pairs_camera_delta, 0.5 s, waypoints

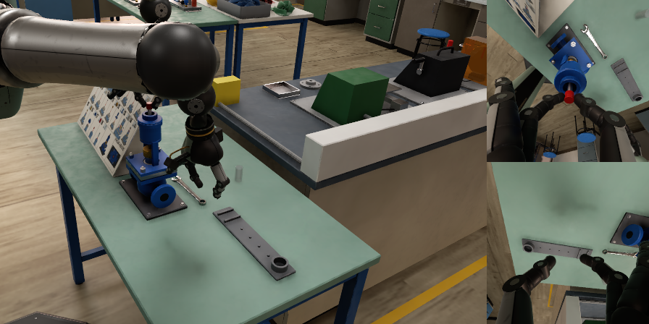R -81 56 1038, 5 79 61, -76 -37 54, 38, tips 0 -28 145, 23 103 129, 0 27 146, -23 103 129. L -248 -158 1192, -14 93 35, 97 19 -11, 12, tips 0 18 145, 23 -91 139, 0 -12 147, -23 -94 136. Base. Camera 778, 7 -86 -50

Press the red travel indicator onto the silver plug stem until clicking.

R: position x=+0 y=+0 z=+0 rotation rx=-0.1 ry=+0.0 rz=+0.0 grip=-1 thumb thumb_x=+0 thumb_y=+0 thumb_z=+0 index index_x=+0 index_y=+0 index_z=+1 middle middle_x=+0 middle_y=+0 middle_z=+1 ring ring_x=+0 ring_y=-1 ring_z=+0 | L: position x=-1 y=+5 z=+3 grip=-12 thumb thumb_x=+0 thumb_y=-2 thumb_z=+0 index index_x=+0 index_y=-3 index_z=-2 middle middle_x=+0 middle_y=+2 middle_z=-1 ring ring_x=+0 ring_y=+0 ring_z=-1 | base forward=+0 left=+0 turn_left=+0.0
